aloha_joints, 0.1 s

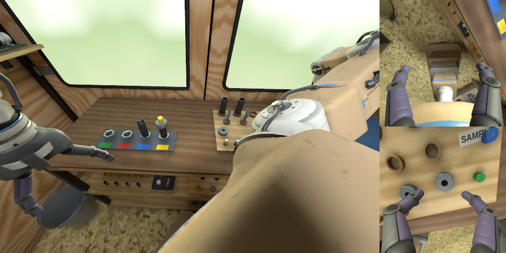R joints 51 121 -99 65 -55 37 -154, -52 -754 93, 0 1 -100, -96 -29 0, 74, tips 0 -45 146, 0 45 147. L joints 135 -11 -107 81 -71 45 -86, 347 -2 253, 0 0 -100, 0 -100 0, 126, tips 0 75 146, 0 -74 147. Torso joints 430. Base. Head -52 45. Camera 75 -69 541, 43 -55 -71, -79 -62 0
[2.350, -0.198, -1.864, 1.411, -1.235, 0.781, -1.504, 1.00, 0.000, 0.075, 0.146, 0.000, -0.074, 0.147, 0.891, 2.112, -1.723, 1.126, -0.965, 0.644, -2.680, 0.59, 0.000, -0.045, 0.146, 0.000, 0.045, 0.147, 0.430, 0.000, 0.000, 0.000, -0.907, 0.786]

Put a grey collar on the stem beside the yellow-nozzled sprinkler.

[2.350, -0.198, -1.864, 1.412, -1.235, 0.782, -1.504, 1.00, 0.000, 0.075, 0.146, 0.000, -0.074, 0.147, 0.971, 2.053, -1.841, 1.077, -0.893, 0.624, -2.659, 0.59, 0.000, -0.045, 0.146, 0.000, 0.046, 0.146, 0.430, 0.000, 0.000, 0.000, -0.906, 0.786]
